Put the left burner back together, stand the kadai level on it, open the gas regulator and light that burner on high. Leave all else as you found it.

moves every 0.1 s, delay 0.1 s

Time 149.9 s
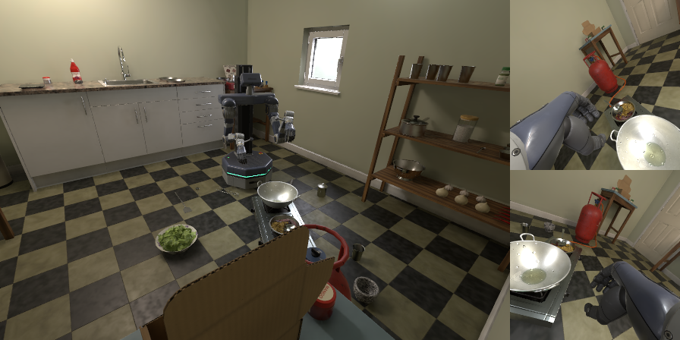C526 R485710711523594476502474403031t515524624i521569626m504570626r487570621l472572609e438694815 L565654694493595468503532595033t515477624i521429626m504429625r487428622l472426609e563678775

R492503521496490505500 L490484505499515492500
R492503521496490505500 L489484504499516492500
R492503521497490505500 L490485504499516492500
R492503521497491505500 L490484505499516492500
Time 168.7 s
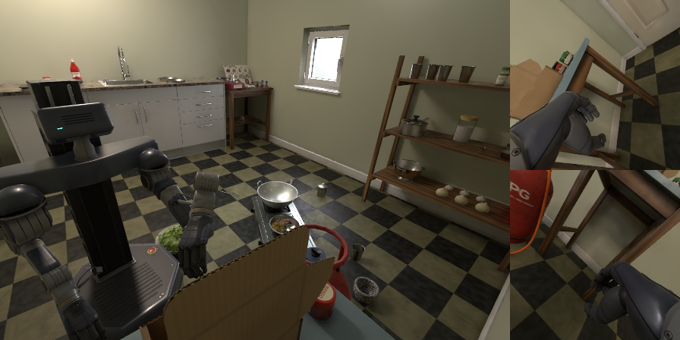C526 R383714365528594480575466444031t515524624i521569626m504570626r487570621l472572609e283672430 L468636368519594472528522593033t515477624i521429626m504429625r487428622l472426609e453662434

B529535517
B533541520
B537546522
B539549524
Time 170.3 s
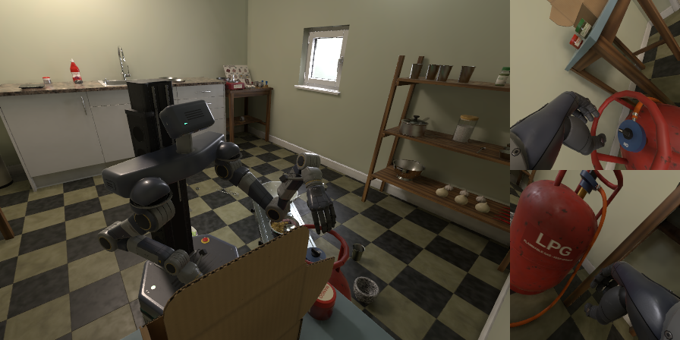C526 R475714392531594486585466461031t515524624i521569626m504570626r487570621l472572609e364672435 L557636412524594476509523597033t515477624i521429626m504429625r487428622l472426609e529662474

hold
hold
hold
hold
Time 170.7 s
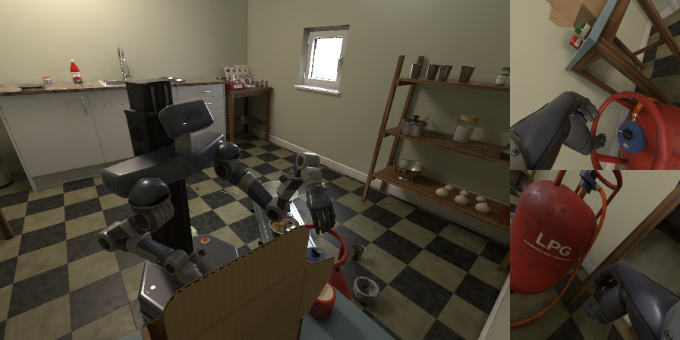C526 R475714392531594486585466461031t515524624i521569626m504570626r487570621l472572609e364672435 L557636412524594476509523597033t515477624i521429626m504429625r487428622l472426609e529662474

hold
hold
hold
hold
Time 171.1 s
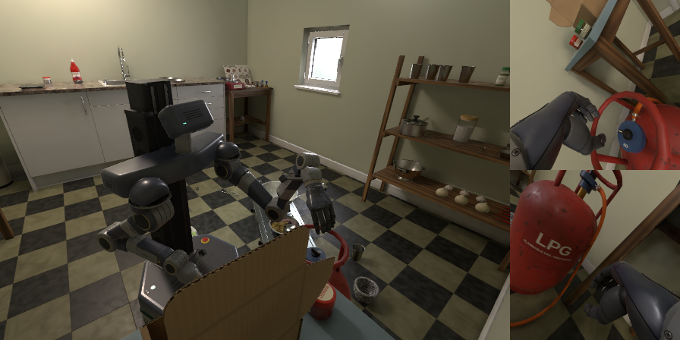C526 R475714392531594486585466461031t515524624i521569626m504570626r487570621l472572609e364672435 L557636412524594476509523597033t515477624i521429626m504429625r487428622l472426609e529662474

hold
hold
hold
hold
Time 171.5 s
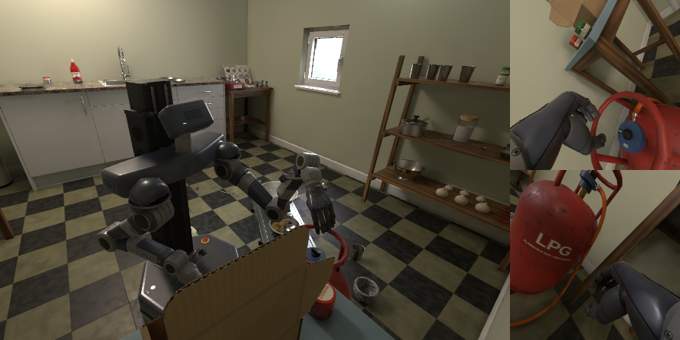C526 R475714392531594486585466461031t515524624i521569626m504570626r487570621l472572609e364672435 L557636412524594476509523597033t515477624i521429626m504429625r487428622l472426609e529662474

hold
hold
hold
hold
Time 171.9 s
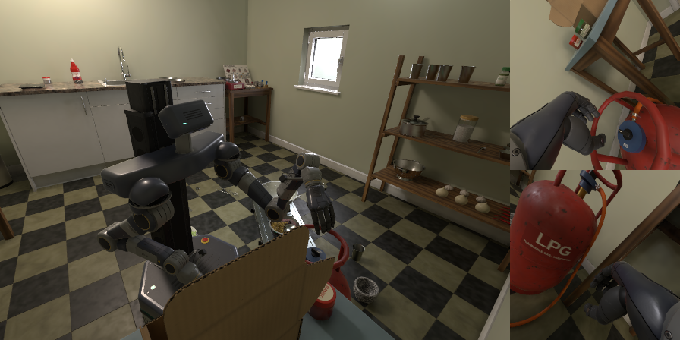C526 R475714392531594486585466461031t515524624i521569626m504570626r487570621l472572609e364672435 L557636412524594476509523597033t515477624i521429626m504429625r487428622l472426609e529662474

hold
hold
hold
hold
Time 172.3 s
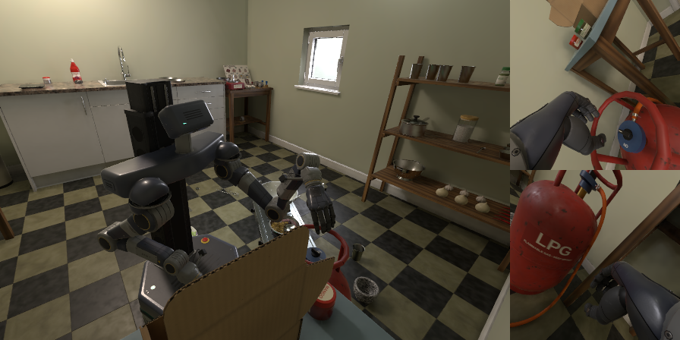C526 R475714392531594486585466461031t515524624i521569626m504570626r487570621l472572609e364672435 L557636412524594476509523597033t515477624i521429626m504429625r487428622l472426609e529662474

hold
hold
hold
hold
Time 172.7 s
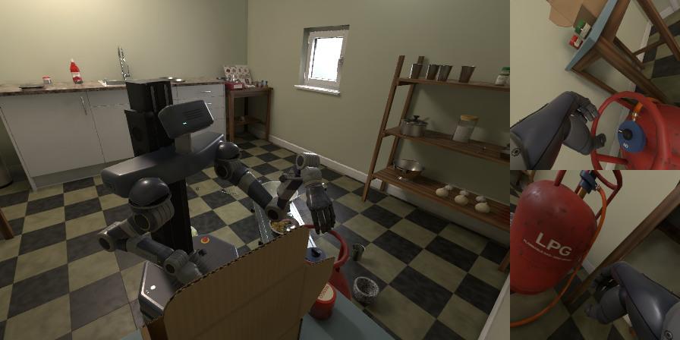C526 R475714392531594486585466461031t515524624i521569626m504570626r487570621l472572609e364672435 L557636412524594476509523597033t515477624i521429626m504429625r487428622l472426609e529662474

hold
hold
hold
hold
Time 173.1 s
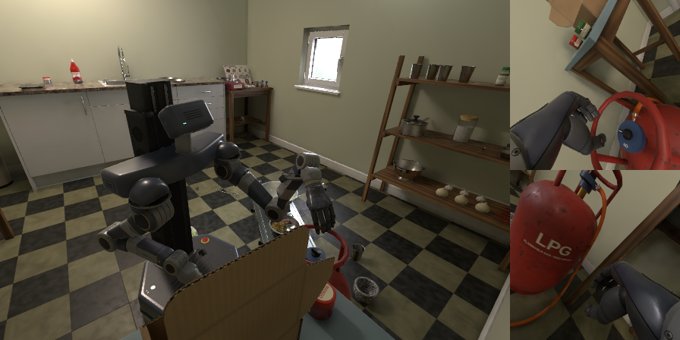C526 R475714392531594486585466461031t515524624i521569626m504570626r487570621l472572609e364672435 L557636412524594476509523597033t515477624i521429626m504429625r487428622l472426609e529662474

hold
hold
hold
hold
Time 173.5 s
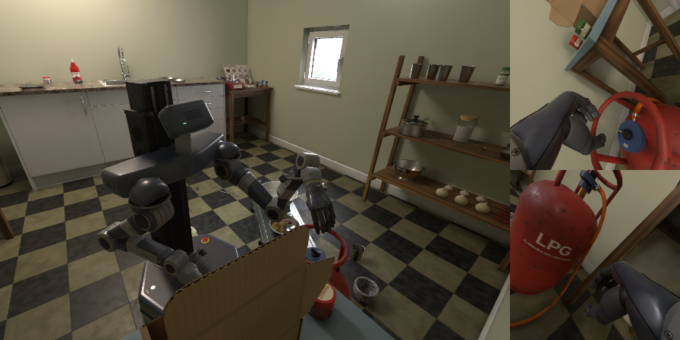C526 R475714392531594486585466461031t515524624i521569626m504570626r487570621l472572609e364672435 L557636412524594476509523597033t515477624i521429626m504429625r487428622l472426609e529662474

hold
hold
hold
hold
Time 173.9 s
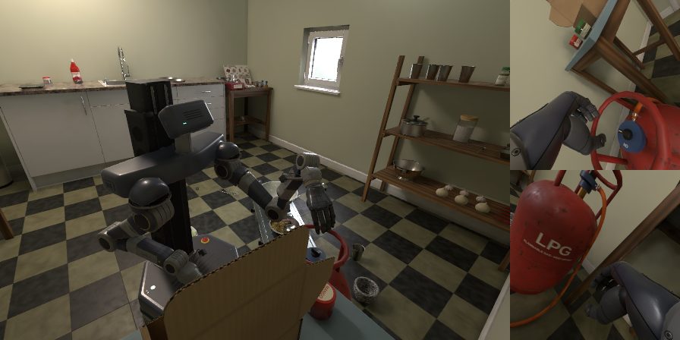C526 R475714392531594486585466461031t515524624i521569626m504570626r487570621l472572609e364672435 L557636412524594476509523597033t515477624i521429626m504429625r487428622l472426609e529662474

hold
hold
hold
hold
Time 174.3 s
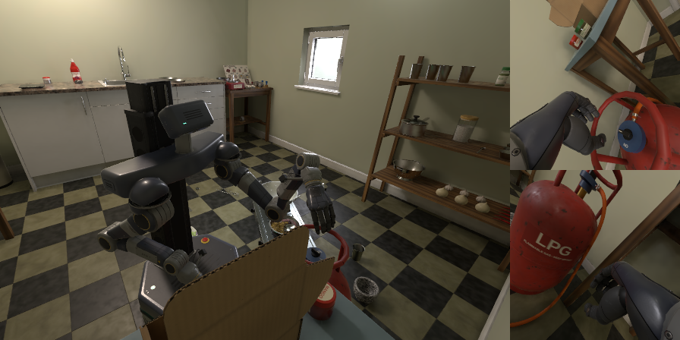C526 R475714392531594486585466461031t515524624i521569626m504570626r487570621l472572609e364672435 L557636412524594476509523597033t515477624i521429626m504429625r487428622l472426609e529662474

hold
hold
hold
hold
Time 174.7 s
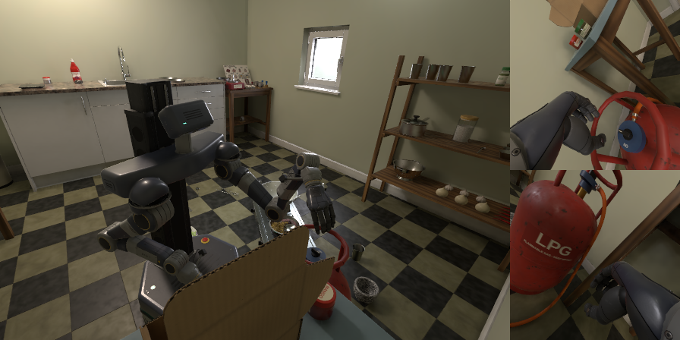C526 R475714392531594486585466461031t515524624i521569626m504570626r487570621l472572609e364672435 L557636412524594476509523597033t515477624i521429626m504429625r487428622l472426609e529662474

hold
hold
hold
hold
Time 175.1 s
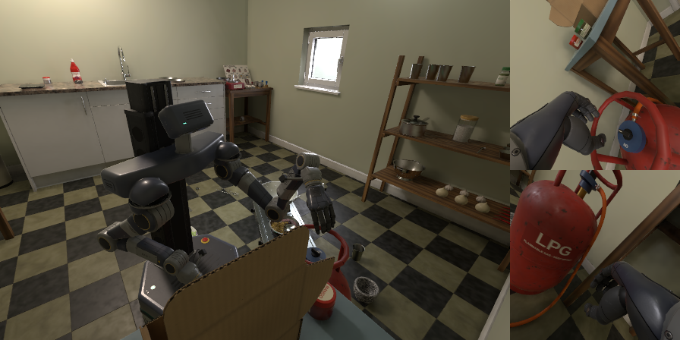C526 R475714392531594486585466461031t515524624i521569626m504570626r487570621l472572609e364672435 L557636412524594476509523597033t515477624i521429626m504429625r487428622l472426609e529662474

hold
hold
hold
hold
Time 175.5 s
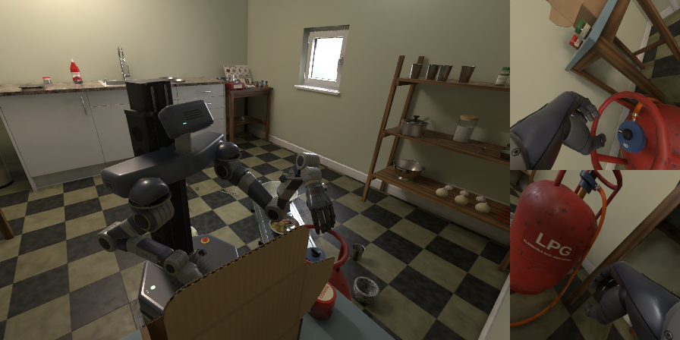C526 R475714392531594486585466461031t515524624i521569626m504570626r487570621l472572609e364672435 L557636412524594476509523597033t515477624i521429626m504429625r487428622l472426609e529662474

hold
hold
hold
hold
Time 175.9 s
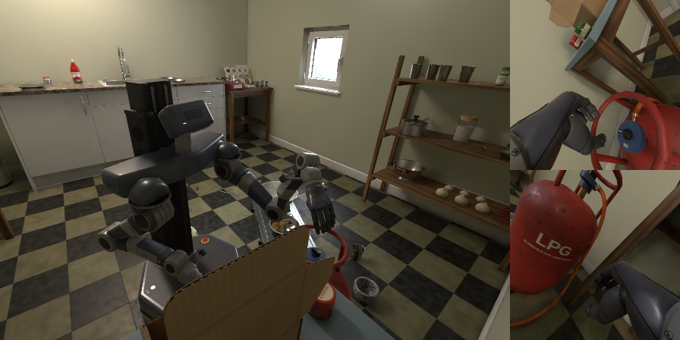C526 R475714392531594486585466461031t515524624i521569626m504570626r487570621l472572609e364672435 L557636412524594476509523597033t515477624i521429626m504429625r487428622l472426609e529662474

hold
hold
hold
hold
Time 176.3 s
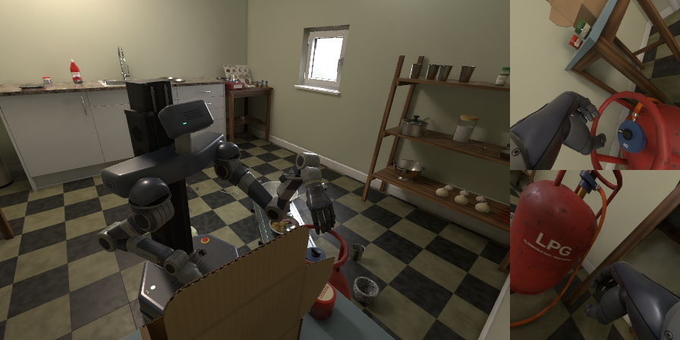C526 R475714392531594486585466461031t515524624i521569626m504570626r487570621l472572609e364672435 L557636412524594476509523597033t515477624i521429626m504429625r487428622l472426609e529662474

hold
hold
hold
hold
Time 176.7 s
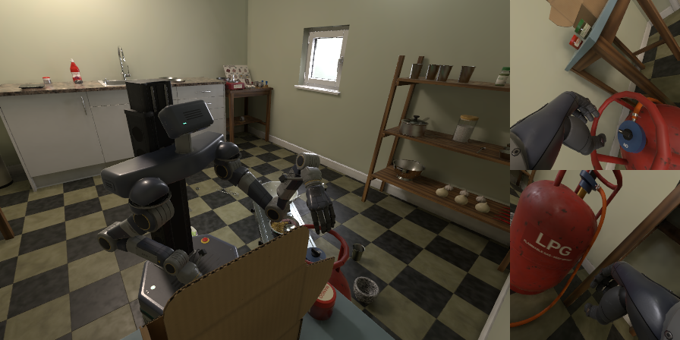C526 R475714392531594486585466461031t515524624i521569626m504570626r487570621l472572609e364672435 L557636412524594476509523597033t515477624i521429626m504429625r487428622l472426609e529662474

hold
hold
hold
hold
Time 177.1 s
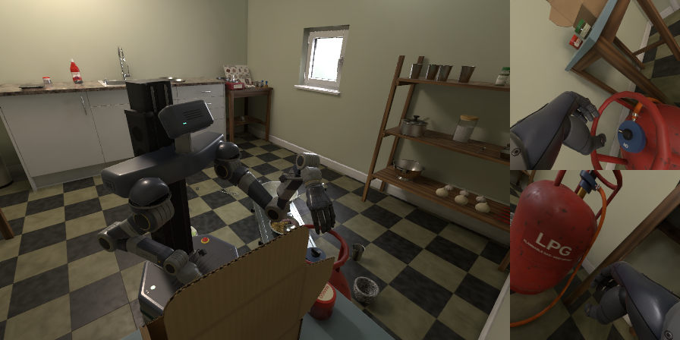C526 R475714392531594486585466461031t515524624i521569626m504570626r487570621l472572609e364672435 L557636412524594476509523597033t515477624i521429626m504429625r487428622l472426609e529662474

hold
hold
hold
hold
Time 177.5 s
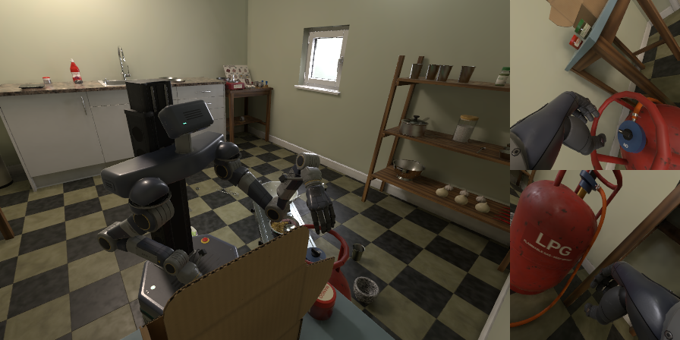C526 R475714392531594486585466461031t515524624i521569626m504570626r487570621l472572609e364672435 L557636412524594476509523597033t515477624i521429626m504429625r487428622l472426609e529662474

hold
hold
hold
hold
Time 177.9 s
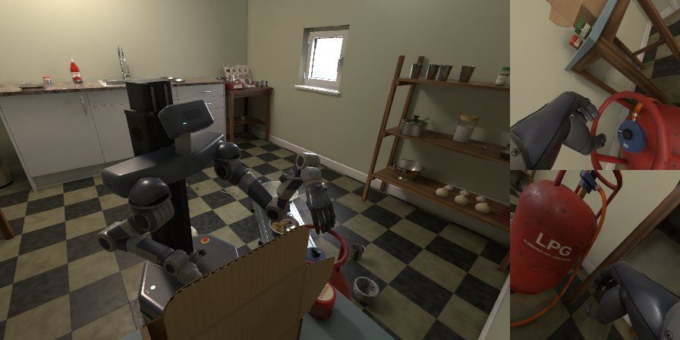C526 R475714392531594486585466461031t515524624i521569626m504570626r487570621l472572609e364672435 L557636412524594476509523597033t515477624i521429626m504429625r487428622l472426609e529662474

hold
hold
hold
hold
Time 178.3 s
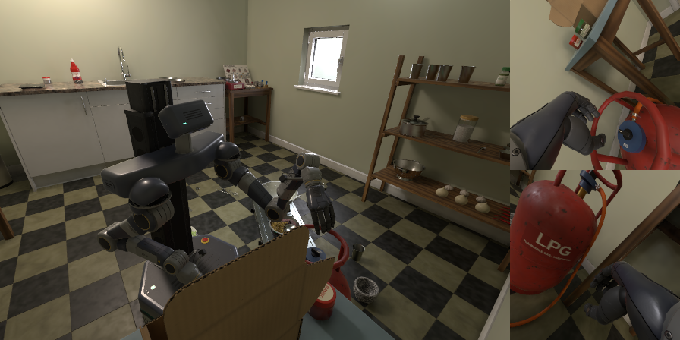C526 R475714392531594486585466461031t515524624i521569626m504570626r487570621l472572609e364672435 L557636412524594476509523597033t515477624i521429626m504429625r487428622l472426609e529662474

hold
hold
hold
hold
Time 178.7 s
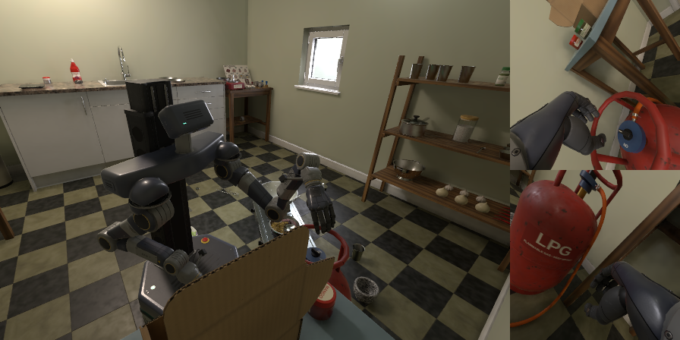C526 R475714392531594486585466461031t515524624i521569626m504570626r487570621l472572609e364672435 L557636412524594476509523597033t515477624i521429626m504429625r487428622l472426609e529662474

hold
hold
hold
hold
